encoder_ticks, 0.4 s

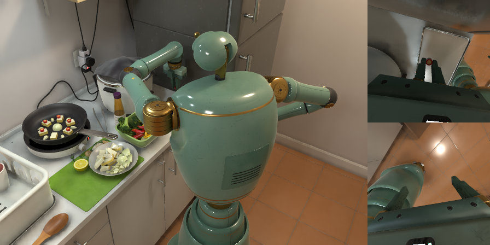R joints -17 74 -36 137 50 -77 85, 182 -321 711, 0 0 -100, 0 -100 0, 110. L joints 97 6 -84 75 121 -111 46, 535 -20 971, 4 -6 -100, -85 -53 -1, 16. Torso joints 286. Base. Camera -798 551 1869, 71 -33 -61, -41 -91 1
1854,2893,1640,3601,2621,1174,3010,110,3156,2120,1092,2900,3428,786,2572,16,286,0,0,2048

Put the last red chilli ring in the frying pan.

1854,2893,1640,3602,2621,1173,3011,110,3235,2305,1088,3133,3555,741,2652,12,286,0,0,2048
